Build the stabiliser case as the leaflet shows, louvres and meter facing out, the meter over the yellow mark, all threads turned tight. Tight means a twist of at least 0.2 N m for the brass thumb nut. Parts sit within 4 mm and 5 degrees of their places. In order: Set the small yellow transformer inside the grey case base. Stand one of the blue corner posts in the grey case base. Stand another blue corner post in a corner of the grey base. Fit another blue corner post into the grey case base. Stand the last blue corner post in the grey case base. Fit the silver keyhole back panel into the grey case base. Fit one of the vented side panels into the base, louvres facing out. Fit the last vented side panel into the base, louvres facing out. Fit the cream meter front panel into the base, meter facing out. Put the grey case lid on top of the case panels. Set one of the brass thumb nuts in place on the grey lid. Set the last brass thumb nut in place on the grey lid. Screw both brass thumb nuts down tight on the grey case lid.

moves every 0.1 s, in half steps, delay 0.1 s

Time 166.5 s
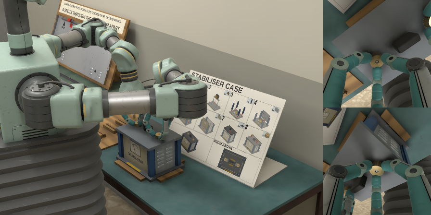C524 R490693622488598516427502432020t500482646i514509645m483508646e510629544 L471693646513598484544480413018t500516646i516490646m485491646e428629716

R497500501481652525500 L499502497521650475500
R497500501481650525500 L499504497521650475500t500497498i492505496m510505495
R497500501481650525500 L499504496521650475500t500499500i496501499m508503496
R497500501481650525500 L499504497520650477500m509505496
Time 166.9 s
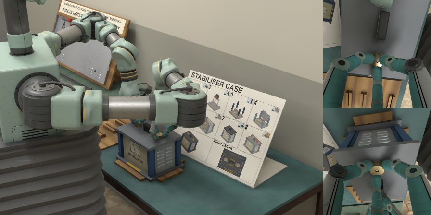C524 R490693622488598516401486509020t500482646i516509646m484509646e510635543 L471692646513598484464490407013t500512644i513494644m485492646e429623716

R497500501481652525500 L499504497520650477500t500499500i495502498m510506495e507460492
R497500501481652525500 L499506497521650475500t500498499i493504496m512506494
R497500501481652525500t500507497i488494494m509494495 L499506497521648475500
R497500501481652525500 L501506498523648476500
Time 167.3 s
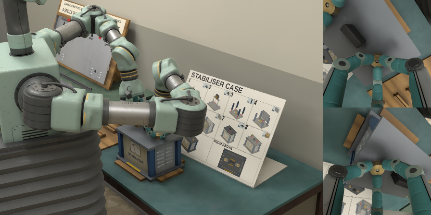C524 R490693622488598516443480580020t500483646i516509647m484509646e509641544 L471692646513598483407506464014t500512643i512493645m484492647e429616715

R497502501484626522500 L501506498520624479500
R498502499491582516500 L501508496513582487500t500499501i500500501m508505497
L501508496i500500501m508505496
hold
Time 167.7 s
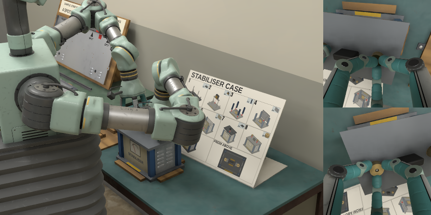C524 R490693622488598516512486598020t500482646i516508647m484508645e508648544 L471692646513598484407518534007t500512643i506496641m487492645e430611713

Ri488495495m508496497
R498500499500500500500
hold
Rt500506498i491496496m506497498 L501508496t500499500i500500499
R498498499t500502499i497499498m502499499 L501504496t500502501i503498501m504503497
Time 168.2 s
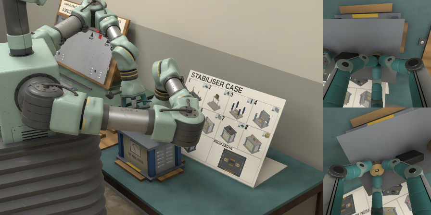C524 R490693622487598516518486597020t500482646i516508647m484509645e508648544 L470692646513598484410518540007t500511643i506496642m487492645e430610713

R498494499503492499500t500499500i501500500m499500500 L501502496498492499500t500508503i510495503m497499500
R498492499506454494500t500498500i502501500m498501500 L501500496492454506500t500512504i514492505m492496501
R498492499513408485500t500497500i503502500m498501500 L499500496487408513500t500513504m491495502
R498494499518372478500t500497500i503502500m498502500 L495500496482372522500t500513504
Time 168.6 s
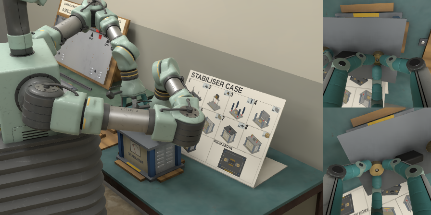C524 R490693622487598516513485598024t500480646i517509647m483509646e508647544 L471692646513598484408518535015t500514643i514492645m485491645e430611713

R499496497519354475500 L495502496480354523500t500513504
R499496497519350475500 L497498497480350523500t500504501
R499496497519348475500t500499500i502501500 L497498497480350523500t500499500e498536508
R499496497521348475500m499501500 L497498497479350525500t500497499
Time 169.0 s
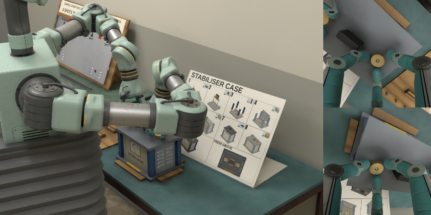C524 R490692622487598516442480579029t500477646i520511647m481511646e509641544 L471692646513598484408506462034t500528647i520488647m479487647e430617714

R499496497521348475500t500499500 L499498497479350525500
R499498497521348475500i501501500m498501501 L499498497479348525500
R499498497521348475500 L499498497480348523500t500499500
R499498497519348475500 L499498497480348523500
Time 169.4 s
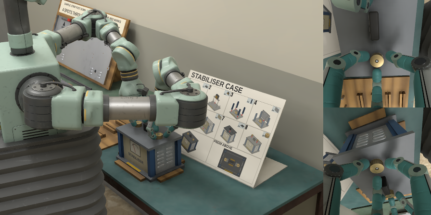C524 R490692622487598516401486507032t500476646i521512647m480512646e510634543 L471692646513598484465489407033t500525647i520488647m479487647e429622715

R499498497519348475500 L499498497480350523500
R498498499519346475500 L499498497479350525500
R498498499521346475500 L498498499479350525500
R498498499521346475500 L498498499479350525500e498536499
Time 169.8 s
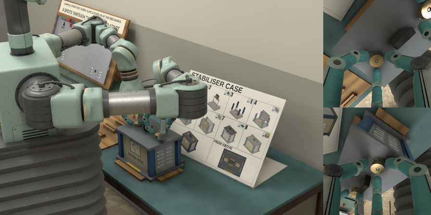C524 R490692622487598516429502430033t500476646i522512647m479512647e510628544 L471692646513598484547479414032t500524647i520488647m479487647e429629716

R499496497521348475500 L499498497480350523500
R497496497521348475500 L499496497480350523500
R497496497521348475500 L499496497480350523500
R499498497521348475500 L499496497479350525500
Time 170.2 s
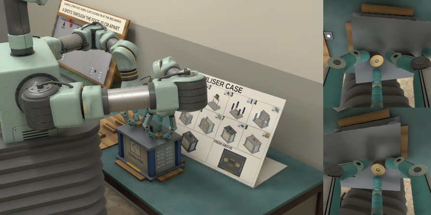C524 R490692622487598516506517402033t500476646i521512647m479512647e510623545 L471692646513598484597484480032t500524647i520488647m479487647e428635716

R499498497521348475500 L499498497479350525500
R499498497521348475500 L499498497479350525500
R499498497521348475500 L499498497479350525500
R499498497519346475500 L497498497479350525500
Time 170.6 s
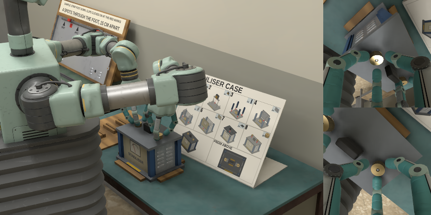C524 R489692622487598516579520442033t500476646i521512647m479512647e509619545 L471692646513598484581499559032t500524647i520488647m479487647e428642715

R499498497519346475500 L497498497479348525500
R499498497521346475500 L499498497479348525500
R499498497521348475500 L499498497479350525500
R499500497521348475500 L499502497479350525500
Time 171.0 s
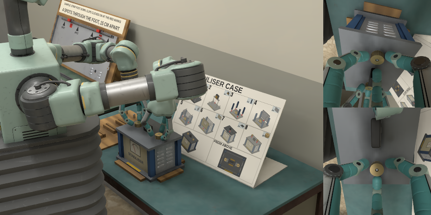C524 R490692622487598516597509523033t500476646i521512647m479512647e509616546 L471692646513598484510515598032t500524647i520488647m479487647e428650713

R499504497519356475500 L499504497482358523500
R498502499514394482500 L499504497486396517500
R498502499508438490500 L499502497493440508500
R497500497
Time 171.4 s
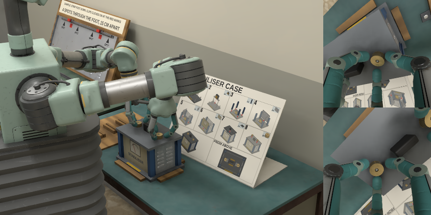C524 R490693622488598516553493585033t500476646i521513647m479512647e508614546 L471693646513598484437521575032t500524647i520488647m479487647e427658711

R497500497
Ri501499500
hold
Rt500504500i496497500m505497500 Lt500495500i495503500m504503500
R497502497 L498500499499500502500
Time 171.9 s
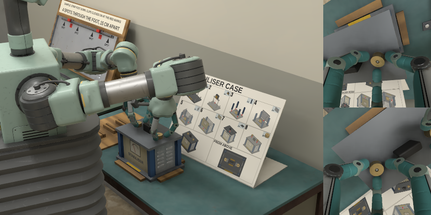C524 R490693622487598516543491590033t500476646i520512647m479512647e508614546 L471693646513598484429521567032t500524647i520488647m479487647e428659710

R497502497500504500500t500504500i496497500 L498500499499504502500t500495500i495503500m505503500
R497502497500510500500t500504500i495497500m504497500 L498500499500510500500t500495500i495503500m505503500
R497500497496536505500t500502500i495497500m499500500 L500498500504534495500t500500499i499501500m505503500
R497500497491578514500i497498498m503498498 L501498498510572489500t500498499i497502498m503501499
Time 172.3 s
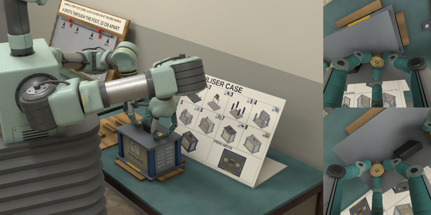C524 R490693622488598516544491589024t500480646i517510647m483510647e508614546 L471693646512598483430520568022t500519647i516490647m483490647e427659710

R497502497485616520500t500504498i493496496m507495497 L501498498514608482500t500495498i493505496m507503496
R499500497482640523500t500508496i489495493m511491494 L499498497518628478500t500491497i489508494m510505495
R499500497481650525500m509490495 L498498499518636477500m509504495
R497500497481652525500 L498498499518638477500
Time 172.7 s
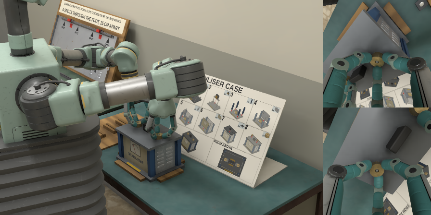C524 R490693622488598516582501557021t500481646i516508646m486512646e509616546 L471693646512598483471520594020t500519647i516490647m484492647e427654712

R497500497481654527500i489497495m507490496 L498498499518640477500t500492496i489509494m510505495
R497498497481654527500i489498495m506490496 L499498497520640477500i489509494
R496498499481654527500i488498495m506489496 L499498497520640477500t500491496m508504496
R496500499481652525500 L499500497518640477500
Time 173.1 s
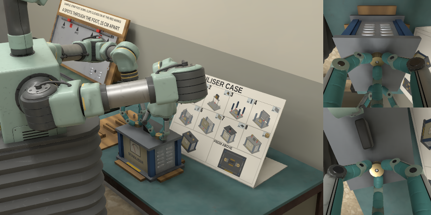C524 R490693622488598516596516477020t500481646i516507646m486511645e509619545 L471693646512598483547509588018t500518646i515490646m486492645e427647714

R496500499481652525500 L499500497518640477500
R494500498481652525500 L499500497518640477500i490509495m506502498
R494500498481654527500i491498497m509490495 L499502497518640477500
R494500498481654527500 L499502497520640477500
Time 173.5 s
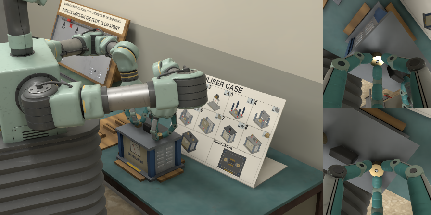C524 R490693622488598516544520413020t500482646i514508645m484509646e510623544 L471693646513598483595493530016t500517646i515491646m487493644e427640716

R494500498481654527500 L501504498520640477500t500497499i489507494m508503497
R496498499481652525500 L501504498518640477500
R496498501481652525500 L501504498518640477500
R496498501481652525500 L503504499518640477500e508460496
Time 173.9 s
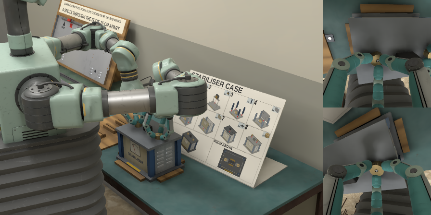C524 R490693622488598516462510408020t500481646i514509645m483508646e510627543 L470693646512598484587482455014t500513644i514490647m486496644e428633716

R497500501481654527500i491497497m511493494 L503504497519642475500
R497500501481654525500 L503502497519642475500
R498500499481654525500 L501504496515618480500
R498500499481652525500i490496495 L501504496511576487500
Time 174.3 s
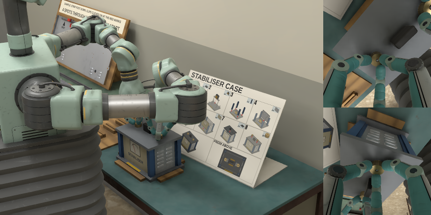C524 R490693622488598516406494467020t500482645i515509646m484508646e510633543 L470693646512598483528480406014t500513645i511487646m485500644e428627716

R498500499481652525500 Lt500501500i498508499m506493500
R498500499481652527500 Li497509498m507493500
R498500499481654527500 Li498508498m506493500
R498500499481654527500 L501504496500502500500
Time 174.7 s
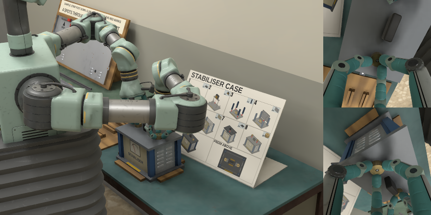C524 R490693622488598516414481548020t500482645i516509646m484508646e509639543 L471693646513598484494484401014t500513644i510487645m484501644e428624716

R498500499481654525500i489496495m510494495
R498502499481652525500
R496502499484628522500
R496502499489584515500
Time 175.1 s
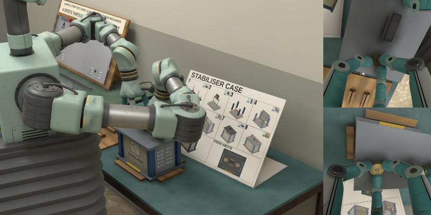C524 R490693622488598516481482597020t500482645i515509646m485509646e508645544 L471693646512598483493484401014t500513644i509488645m484501644e428624716

hold
hold
hold
hold
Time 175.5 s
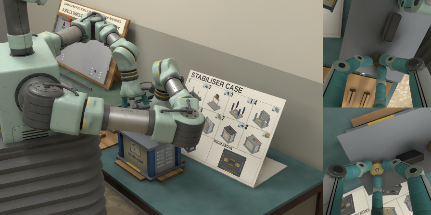C524 R490693622487598516518486597020t500482645i515509646m485509646e507649544 L471693646512598483493484401014t500513644i509488645m484501644e428624716

R496498499t500505498i492497497m507494496 L499500496i497505498m505496499
R496494499503494499500t500502499i497499499m502498499 L499496496500494500500t500503501i500504499m503495500
R496492499506462494500t500499500i501500500m499500500 L499494496494458506500t500507502i506500501m498492502
R496494499511422487500t500498500i502501500m498501500 L499494496489416513500t500510502i510498501m494490502
R498494499514392482500t500497500i503502500m498502500 L499496496485380520500t500508502i511498502m494490502
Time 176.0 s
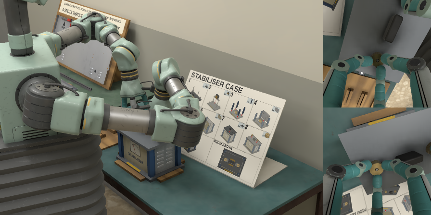C524 R489693622487598516509485598022t500480646i516509646m483510646e508648544 L471692646512598483503483402018t500518645i512488645m483497645e428624716

R498494499515378480500i503502500 L499498497482364522500t500505501i508499502m494492502
R499496497518374478500m499501500 L497498497482360522500i504501501m499495501
R499496497518374478500i502501500m498501500 L497498497482360522500m500498500
R499498497518372478500t500499500i502501500m498501500 L499498497482360523500m501500500
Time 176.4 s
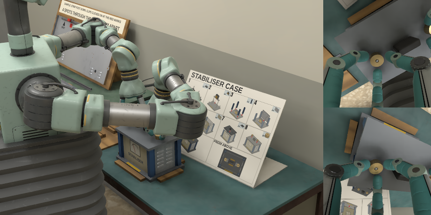C524 R489692622487598516445479581028t500478646i519511646m482511646e509642544 L471692646513598484570479431033t500524647i521488647m478487647e428630716

R498498499513378479500i502501500m498501500 L499498497482360523500
R498500499499410479500t500498501 L499498497482360523500
R496502501484448478500 L499498497482360523500e502534494
R497504503476480477500m499500501 L499498497482360523500
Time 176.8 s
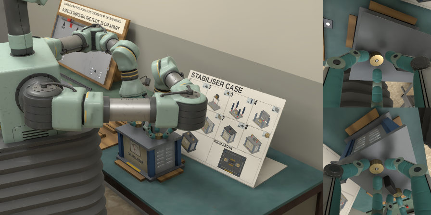C524 R489693622489598514407485533031t500476646i520512646m480513646e509636544 L471692646512598484599488502033t500524647i521488647m478488647e428636716

R497504503475496479500 L498498499482366522500
R497502501482500486500i501501500m499500500 L498498499487402515500
L497498497493444508500
hold
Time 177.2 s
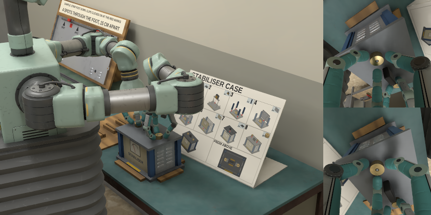C524 R489693622499600501404499529033t500475647i521512646m479513647e508630553 L471692646513598483577501564033t500524647i521488647m479488647e428642715

hold
L499496496
hold
Rt500505500i497498500m504497500
hold
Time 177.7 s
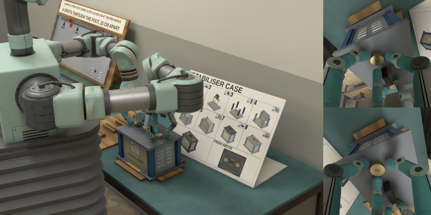C524 R489693622500600500404500530034t500475647i522512646m479513646e508629555 L471692646513598484573502568033t500524647i521488647m479488647e428642715

Rt500505500i497498500
Rt500505500i496498500m504498500
Rt500501500m504498500
R499496496500502500500i499499500m504498500
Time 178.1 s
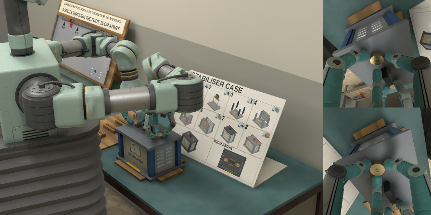C524 R489693622500600500404500530025t500481647i518511646m483510646e508629555 L471692646513598483573502568033t500524647i521488647m479488647e428642715

R499496497500508500500t500505498i496498498m504498498
R499498497500518500500t500513495i487493494m512493493
R499498497500528500500t500516493i483490491m517490490
R497498497501536498500i483490491
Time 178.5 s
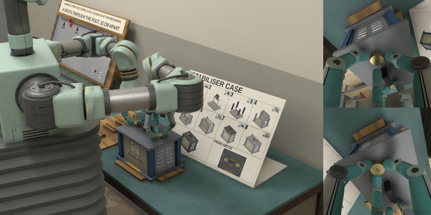C524 R490693622500600500406500533021t500482647i517510646m485509646e508629555 L471692646513598483573502568033t500524647i521488647m479488647e428642715

R497496497501538498500
R497496497500540500500t500514493
R497496497500540500500i482491491m515488491
R497496497500540500500t500516492i480491489m517486489
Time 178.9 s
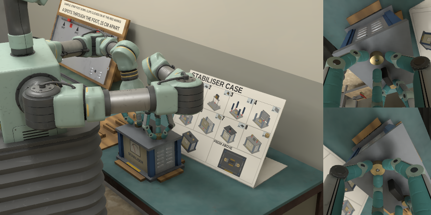C524 R490693622501600500414500551020t500483647i517508646m487510646e508631555 L471692646513598483573502568033t500524647i521488647m479488647e428642715

R497496497500540500500t500518491i477491487m518484487
R497496497500540500500t500519490i475492486m519483486
R497496497500540500500m518482486
R497496497502540501500i475493486
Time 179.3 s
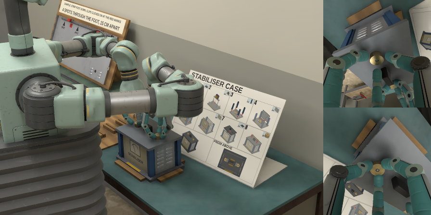C524 R490694622500600500427501569019t500483646i517506646m487511646e508633555 L471692646513598483573502568033t500524647i521488647m479488647e428642715

R497496497502540501500
R497496497500540500500
R499496497500540500500i475494486m518481486
R498496499500540500500m517480485
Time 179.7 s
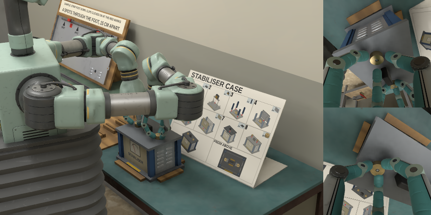C524 R490694622500600500444500583019t500483646i517506646m487511646e508635554 L471692646513598483573502568033t500524647i521488647m479488647e428642715

R498496499500540500500
R496496499500540500500i474495486m517479485
R497496497500534500500
Ri473497486m516478486
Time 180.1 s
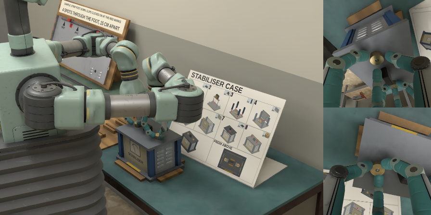C524 R490694622500600500463500593019t500483646i517506646m488511646e508636555 L471692646513598484573502568033t500524647i521488647m479488647e428642715

hold
hold
Rt501519490i473498486m515477485
hold
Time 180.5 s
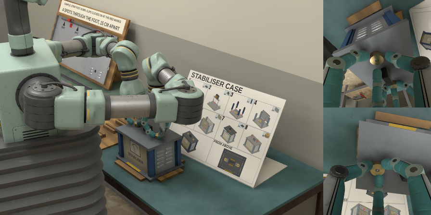C524 R490694622500600500471500596019t500483646i517506646m487511646e508637555 L471692646513598484573502568033t500524647i521488647m479488647e428642715

R498496499502502501500t501515493i480494490m515484489 L499498497502500501500
R497494497504502501500t500505498i493499497m505494497 L499500496510500508500
R497492497507500504500t500499500i501499500m500501500 L502502492520500515500
R497490495513500511500t500498500i502501500m499502500 L502504492527500521500
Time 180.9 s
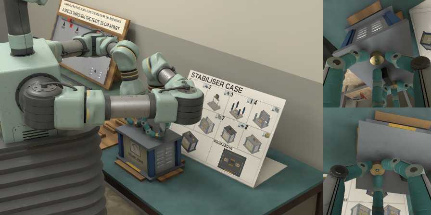C524 R490693622500600500471500596020t500482647i517507646m487510646e508637554 L471692646512598485573502568033t500524647i521488647m479488647e428642715

R500490494520494515500t500497500i503502500m498502500 L502502492527500519500
R501492492527464515500t500497499i504502500m497502499 L499500496520500515500
R500494494530430510500t500496499i502503500m495501500
R499496496527402501500i501503500m495500500
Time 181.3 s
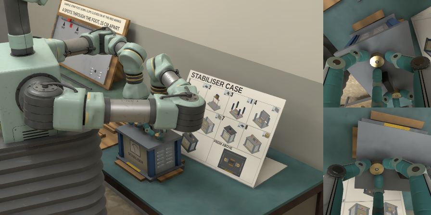C524 R489692622493599509467489594027t500478647i520508646m484513646e508641548 L471693646501600498573500568033t500524647i521488647m479488647e438637709

R501496498522390490500i500503501 L498498499
R500498500518386485500
R498498499514390482500
R498498499511420487500
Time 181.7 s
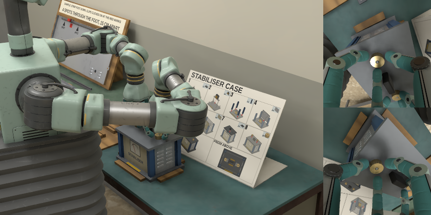C524 R490692622488598517422480560033t500475646i521512647m480513646e509640543 L471693646500600500573500568033t500524647i521488647m479488647e439636708

R499498497505454491500
hold
hold
hold
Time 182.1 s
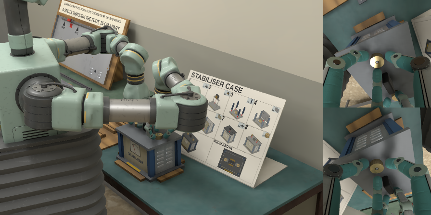C524 R490692622488598516406483528033t500475646i521512647m479513646e509637543 L471693646500600500573500568033t500524647i521488647m479488647e439637708

hold
Lt500495500i495503500m505503500
L499500497
Lt500495500i495503500m505503500
Lt500494500i495503500m505503500
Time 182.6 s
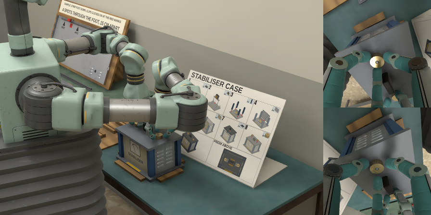C524 R490692622488598516405484528033t500475646i521512647m479513646e509637543 L471693646500600500573500568025t500520647i518490647m482490647e439637708

L499498497501502498500t500499499i498501499m502501499
L499498497501504498500t500492496i489506494m510506494
L499498497500512500500t500485492i480511488m519511488
L498498499500520500500t500480490i475514484m524514485
L498496499500530500500t500481490m523513485
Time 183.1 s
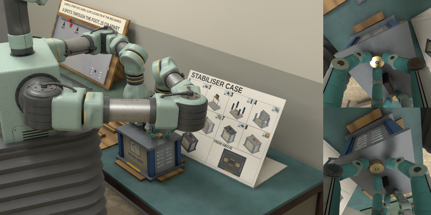C524 R490692622488598516405484528033t500475646i521512647m479513646e509637543 L471694646500600500575500566020t500518646i516491647m484491646e439637708

L498496499500534500500t500487494i483511490m517509491
L499496497500536500500t500488494m517508491
L499496497500536500500
L499496497500536500500i485512490m518507491
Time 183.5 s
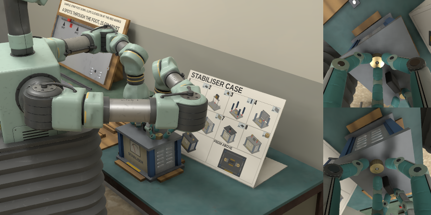C524 R490692622488598516405483528033t500475646i521512647m479513646e509637543 L471694646500600500585500553019t500518646i515490646m484492646e439635708

L499496497500536500500t500486493i483514488m520508489
L499496497500536500500t500484492i481515487m523509487
L499496497501536498500t500482491i479517485m525510485
L499496497501536498500m525509485
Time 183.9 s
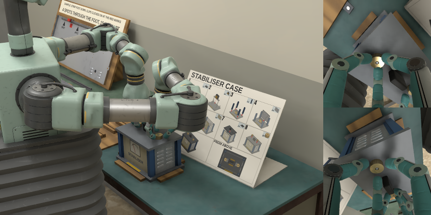C524 R490692622488598516405484528033t500475646i521512647m479513646e509637543 L471694646500600500594500535019t500517646i514490646m484493646e439633708

L499496497500536500500
L499496497500536500500
L499496497502534501500
L499496497502524501500
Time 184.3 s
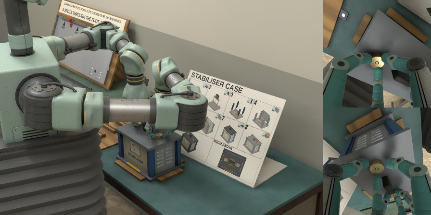C524 R490692622488598516405484528033t500475646i521512647m479513646e509637543 L471694646500600500599500516019t500517646i514489646m484493646e439632708

Li480519485m526507486
L497496497500506500500
Li481520485
hold
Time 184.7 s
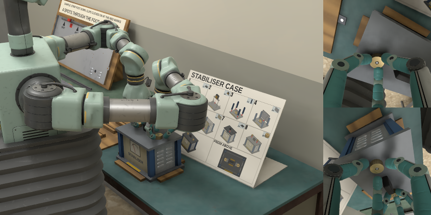C524 R490692622488598516405484528033t500475646i521512647m479513646e509637543 L471694646500600500600500506019t500517646i514489646m484493646e440631708

Li481521485m526506486
hold
hold
hold
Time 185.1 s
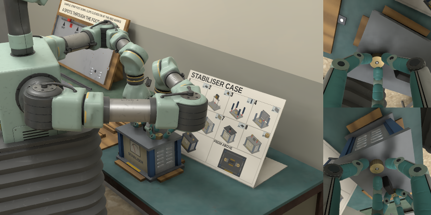C524 R490692622488598516405483528033t500475646i521512647m479513646e509637543 L471694646500600500600500505018t500517646i514490646m484493646e440631708

hold
L496492499500508500500m526506486
L496490499500516500500
L497490497500524500500
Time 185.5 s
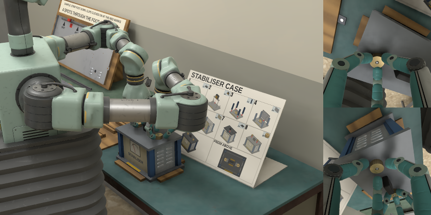C524 R490692622488598516405483528033t500475646i521512647m479513646e509637543 L471693646500600500600500505018t500517646i515491646m485492646e440631708

L497492497500526500500
L498498499500526500500t500487493i479509487m517513488
L500500500500526500500
L501500498500526500500t500487492i478508486m517513487
